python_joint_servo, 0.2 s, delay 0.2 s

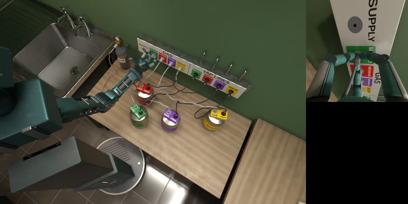R joints 64 30 60 32 -51 4, 428 -583 291, 50 -85 -18, -42 -41 81, 16, tips 0 -15 150, 14 8 149, -16 9 151. Torso joints 822. Base. Camera -305 -285 1293, 38 -15 -91, -41 -91 -2
arm.servo_j([1.114, 0.528, 1.056, 0.554, -0.896, 0.062])
arm.gripper.move(0.016)
arm.move_thumb(0.000, -0.015, 0.150)
arm.move_index(0.014, 0.008, 0.149)
arm.move_middle(-0.016, 0.009, 0.151)
torso.move(0.822)
base.move(0.000, 0.000, 0.000)

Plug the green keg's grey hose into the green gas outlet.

arm.servo_j([1.115, 0.472, 1.163, 0.534, -0.940, 0.093])
arm.gripper.move(0.034)
arm.move_thumb(0.000, -0.025, 0.152)
arm.move_index(0.022, 0.013, 0.152)
arm.move_middle(-0.024, 0.014, 0.152)
